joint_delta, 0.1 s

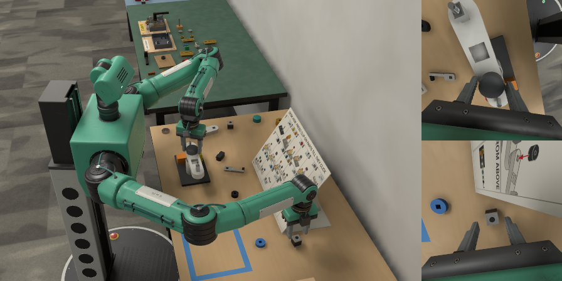R joints 97 34 -99 68 -83 87 -79, 736 -275 62, 1 0 -100, 93 38 1, 51. L joints 106 34 -88 137 107 -89 -3, 341 99 129, 1 2 -100, -96 26 0, 55. Torso joints 492. Base. Camera 497 -1443 1325, -4 80 -60, 100 5 -1

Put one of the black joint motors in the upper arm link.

R500500500501500500500500 L509500511495517493497500 B500500500
